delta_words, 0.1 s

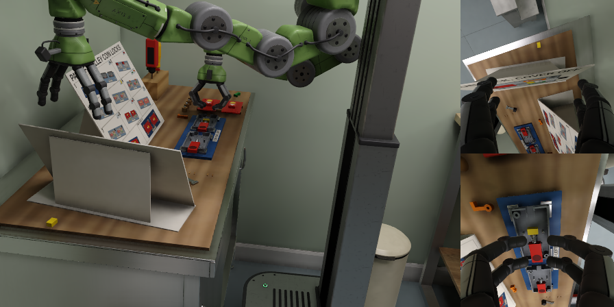R -38 548 1572, -4 98 -17, 98 1 -20, 28, tips 18 -22 130, 18 22 130, -18 22 130, -18 -22 130. L -312 359 1010, 0 100 -1, -90 0 43, 126, tips 18 74 147, 18 -74 147, -18 -74 147, -18 74 147. Base. Camera 621, 3 41 91, 100 -6 0

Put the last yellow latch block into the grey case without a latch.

R up 1 near 5 tipaway 0 open 1t500499500i500500500m500499500r500500500 L right 1 down 2 near 6 tipaway 0 B498534446
